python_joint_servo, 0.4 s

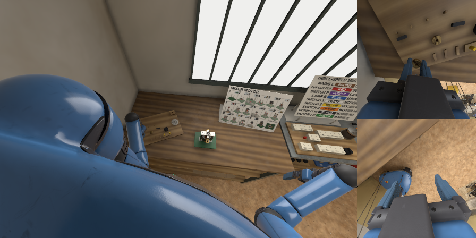R joints 31 15 99 0 -113 -31, 451 -441 202, 0 0 -100, 0 -100 0, 94. L joints 48 -4 98 0 -94 -31, 299 462 69, 0 0 -100, 29 -96 0, 24. Torso joints 830. Base. Head 30 58. Camera 90 35 922, 46 27 -85, 50 -87 0
right.servo_j([0.545, 0.258, 1.721, 0.000, -1.980, -0.545])
right.gripper.move(0.094)
left.servo_j([0.842, -0.071, 1.703, -0.003, -1.633, -0.543])
left.gripper.move(0.024)
torso.move(0.830)
base.move(0.000, 0.000, 0.000)
head.move(0.523, 1.011)

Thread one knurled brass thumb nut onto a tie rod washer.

right.servo_j([0.545, 0.258, 1.722, 0.000, -1.980, -0.545])
left.servo_j([0.626, -0.124, 1.852, 0.002, -1.729, -0.049])
left.gripper.move(0.000)
